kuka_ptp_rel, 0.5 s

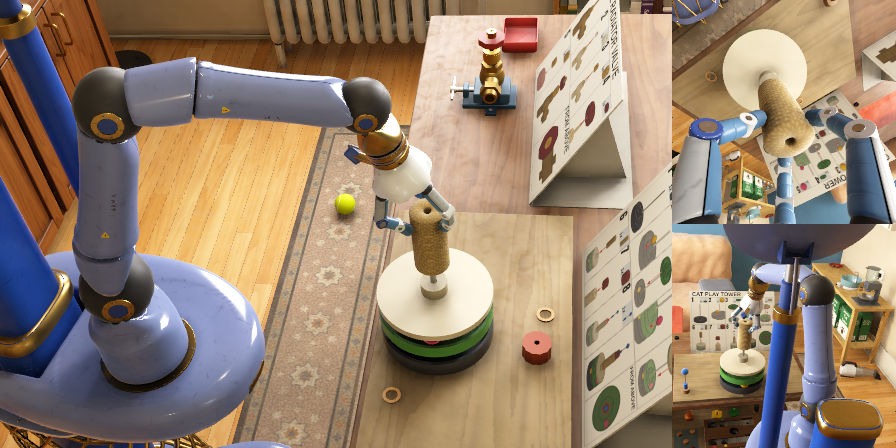R joints -32 10 -7 98 6 56 -17, 466 220 295, 23 16 -96, 74 61 28, 50, tips 0 -30 145, 29 18 146, -29 18 146. Torso joints 529. Base. Camera 796 -711 1311, -32 62 -71, 93 33 -13

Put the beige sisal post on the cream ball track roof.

PTP_REL {A1 0.31, A2 1.55, A3 0.53, A4 4.88, A5 0.55, A6 -6.41, A7 -0.61}
GRIP(34.7)
